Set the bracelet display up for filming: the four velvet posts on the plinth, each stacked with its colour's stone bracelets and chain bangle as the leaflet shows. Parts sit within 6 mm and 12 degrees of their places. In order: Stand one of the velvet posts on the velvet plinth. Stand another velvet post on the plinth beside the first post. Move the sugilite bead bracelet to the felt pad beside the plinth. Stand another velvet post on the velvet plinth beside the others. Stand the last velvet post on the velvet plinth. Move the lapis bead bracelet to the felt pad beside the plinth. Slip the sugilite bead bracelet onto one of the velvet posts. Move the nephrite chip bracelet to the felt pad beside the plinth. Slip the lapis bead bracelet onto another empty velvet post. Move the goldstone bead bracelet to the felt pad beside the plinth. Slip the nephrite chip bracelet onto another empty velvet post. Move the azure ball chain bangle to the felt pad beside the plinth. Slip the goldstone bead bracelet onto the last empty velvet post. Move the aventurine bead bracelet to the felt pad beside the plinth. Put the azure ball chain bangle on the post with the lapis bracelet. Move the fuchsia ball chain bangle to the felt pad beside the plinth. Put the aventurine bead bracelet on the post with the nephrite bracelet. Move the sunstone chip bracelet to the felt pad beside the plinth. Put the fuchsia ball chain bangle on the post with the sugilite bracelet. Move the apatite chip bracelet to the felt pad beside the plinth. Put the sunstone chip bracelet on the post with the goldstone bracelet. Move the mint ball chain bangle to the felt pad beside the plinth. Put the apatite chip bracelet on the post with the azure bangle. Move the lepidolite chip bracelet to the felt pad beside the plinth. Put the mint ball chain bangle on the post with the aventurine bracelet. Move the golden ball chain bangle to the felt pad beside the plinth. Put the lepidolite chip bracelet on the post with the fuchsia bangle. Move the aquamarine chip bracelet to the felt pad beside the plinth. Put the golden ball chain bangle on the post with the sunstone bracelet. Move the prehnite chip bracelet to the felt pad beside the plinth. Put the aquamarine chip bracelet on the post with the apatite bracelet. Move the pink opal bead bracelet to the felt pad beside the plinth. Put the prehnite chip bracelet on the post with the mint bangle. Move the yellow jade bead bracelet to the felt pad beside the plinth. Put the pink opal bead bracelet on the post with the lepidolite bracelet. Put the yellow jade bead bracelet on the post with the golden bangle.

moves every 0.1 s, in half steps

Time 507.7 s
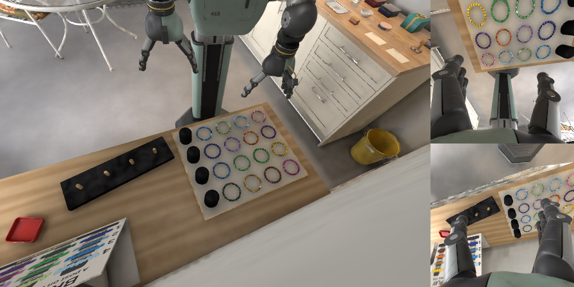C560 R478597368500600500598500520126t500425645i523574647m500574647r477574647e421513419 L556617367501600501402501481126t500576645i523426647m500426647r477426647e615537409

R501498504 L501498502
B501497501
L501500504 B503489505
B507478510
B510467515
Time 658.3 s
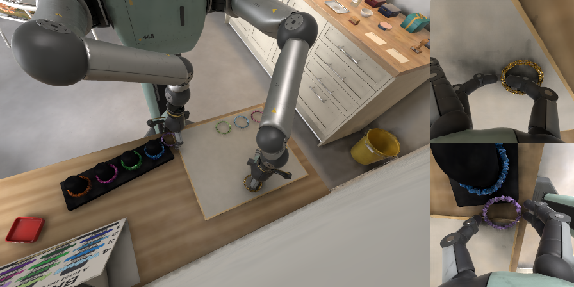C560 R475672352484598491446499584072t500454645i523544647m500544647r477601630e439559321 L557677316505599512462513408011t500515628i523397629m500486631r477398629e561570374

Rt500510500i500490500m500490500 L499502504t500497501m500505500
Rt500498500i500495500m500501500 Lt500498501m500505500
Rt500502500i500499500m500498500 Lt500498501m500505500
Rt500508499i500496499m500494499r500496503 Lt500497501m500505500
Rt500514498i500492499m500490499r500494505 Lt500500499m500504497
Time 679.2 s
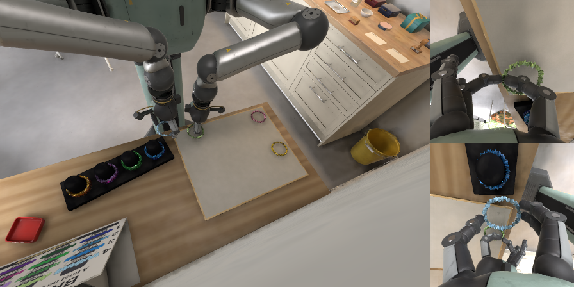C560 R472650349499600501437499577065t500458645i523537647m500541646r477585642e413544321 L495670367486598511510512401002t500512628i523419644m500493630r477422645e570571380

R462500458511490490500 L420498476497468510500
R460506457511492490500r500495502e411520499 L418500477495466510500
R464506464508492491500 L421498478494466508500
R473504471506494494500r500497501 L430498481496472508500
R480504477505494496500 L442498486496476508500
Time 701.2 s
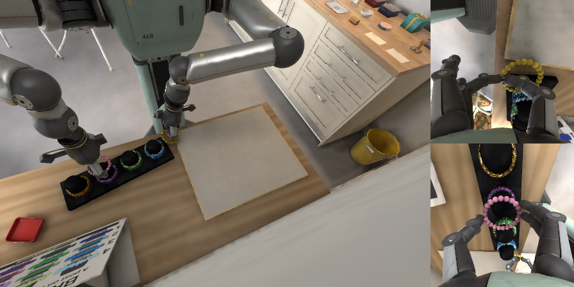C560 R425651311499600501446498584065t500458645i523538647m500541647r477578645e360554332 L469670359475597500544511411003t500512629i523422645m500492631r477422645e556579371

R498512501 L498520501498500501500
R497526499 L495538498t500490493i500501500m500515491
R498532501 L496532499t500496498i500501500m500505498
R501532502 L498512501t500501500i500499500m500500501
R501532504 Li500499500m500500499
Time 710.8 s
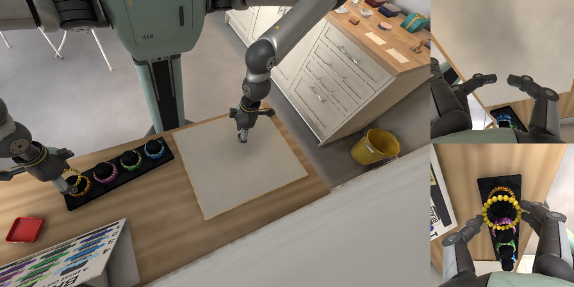C560 R406652299500600501446499584065t500458645i523538647m500541647r477579645e349562339 L539652348500600501505501400016t500518629i523397629m500484630r477397629e583553400

R500532500
R500532500
R499532504
R501532504t500511499i500492499m500491499r500499500
R501522504t500504500i500497500m500497500
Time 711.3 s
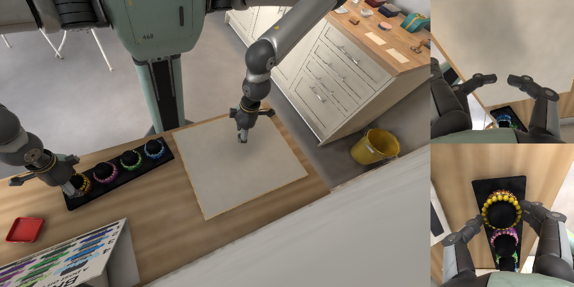C560 R406661298499600502446498584065t500457645i523538647m500541647r477578645e350565337 L539652348500600501505501400016t500518629i523397629m500484630r477397629e583553400

R501508502t500499500i500501500m500501500r500501500
Rr500501500
Rt500499500i500501500m500501500
Rt500499500i500501500
R501498504t500497500i500503500m500503500
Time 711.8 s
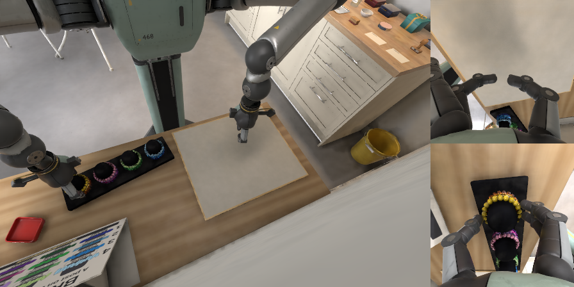C560 R406663298500600501446499584069t500455645i523540647m500543647r477579645e350565337 L539652348500600501505501400016t500518629i523397629m500484630r477397629e583553400

Rt500494500i500507500m500505500r500508496
Rt500496500r500513492
Rt500498500m500502500r500517489
R501494504r500515489
R502480506r500511492
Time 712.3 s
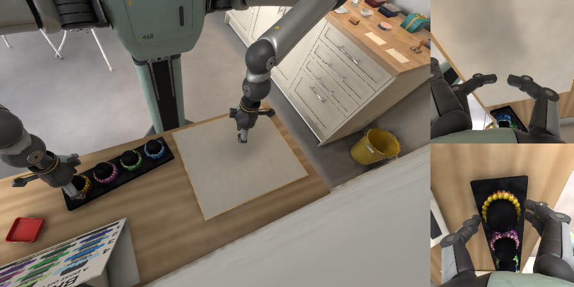C560 R406662298500600501446499584078t500451645i523546647m500547647r477596635e350565337 L539652348500600501505501400016t500518629i523397629m500484630r477397629e583553400

R506464511r500506495
R518448528r500503497e503480503
R531438547e502470506
R538432557r500504496
R539432559r500504496
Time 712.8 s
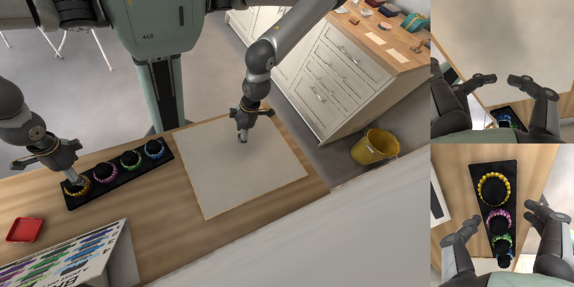C560 R412649307500600501446499584077t500452645i523546647m500547647r477599633e349560339 L539652348500600501505501400016t500518629i523397629m500484630r477397629e583553400

R538432557
R537434553
R531444547e515462501
R524456538e514462504
R514474523r500504496e510474503
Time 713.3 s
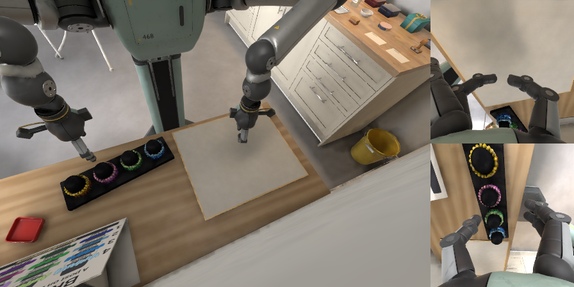C560 R420634319499600501446499584077t500451645i523547647m500547647r477598633e352551340 L539652348500600501505501400016t500518629i523397629m500484630r477397629e583553400

R508488510e506484500
Re504492499
R501498502500502500500
Rr500504496
hold
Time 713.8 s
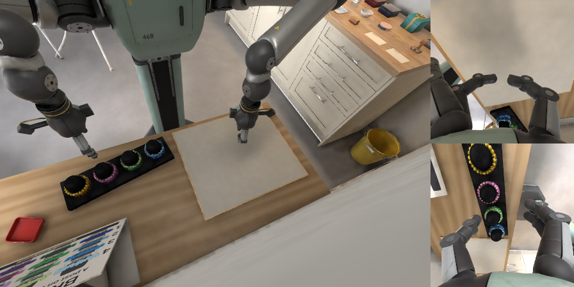C560 R421632321499600501447498585077t500452645i523547647m500547647r477598633e353549341 L539652348500600501505501400016t500518629i523397629m500484630r477397629e583553400

hold
Rr500506494
hold
Rr500504496
Rr500504496
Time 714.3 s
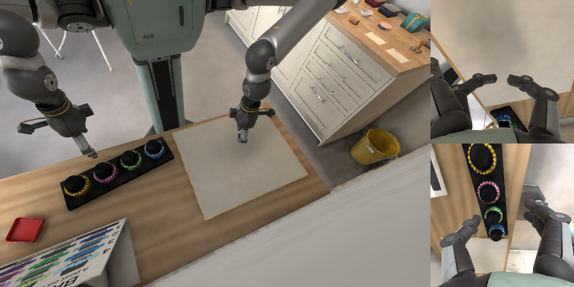C560 R421632321499600501446499584077t500452645i523547647m500547647r477599632e353549341 L539652348500600501505501400016t500518629i523397629m500484630r477397629e583553400

hold
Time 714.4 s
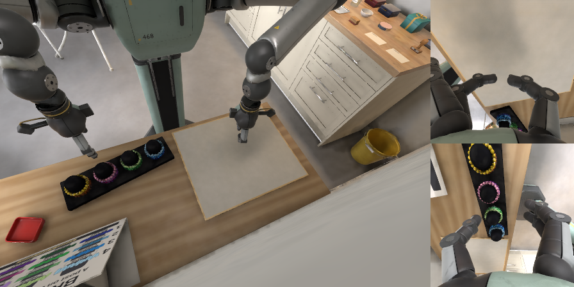C560 R421632321499600501446499584077t500452645i523547647m500547647r477598633e353549341 L539652348500600501505501400016t500518629i523397629m500484630r477397629e583553400

Rr500504496
hold
hold
hold
Rr500504496
hold
hold
hold
Rr500506494
hold
Rr500504496
Rr500504496
hold
Rr500504496
hold
hold
hold
Rr500504496
hold
hold
hold
Rr500506494
hold
Rr500504496
Rr500504496
hold
Rr500504496
hold
hold
hold
Rr500504496
hold
hold
hold
Rr500504496
hold
hold
hold
Rr500504496
hold
hold
hold
Rr500504496
hold
hold
hold
Rr500504497
hold
hold
Rr500504496
hold
Rr500504497
Rr500502498
Rr500503497
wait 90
done
